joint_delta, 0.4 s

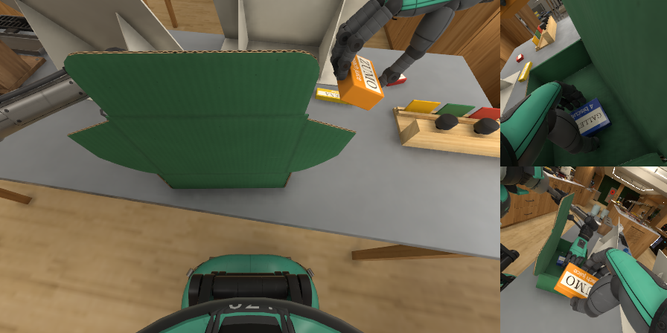R joints 71 63 -36 108 127 -83 -35, 437 -165 209, -21 30 -93, 13 95 27, 46, tips 15 17 125, 21 78 125, 4 78 126, -12 77 122, -27 77 109. L joints 73 56 -66 117 101 -68 -34, 409 85 23, -17 -1 -98, -3 100 -1, 66, tips 15 -6 124, 21 -88 125, 4 -87 125, -12 -88 122, -27 -88 109. Torso joints 140. Base. Head 0 47. Camera 189 0 394, 46 0 -89, 0 -100 0

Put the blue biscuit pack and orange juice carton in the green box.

R500500500500500500500485t500515497i500493500m500496499r500498500l500499500 L520502518510518477519501t500501500i500500500m500500500r500500500l500497500 B500500500 E501500
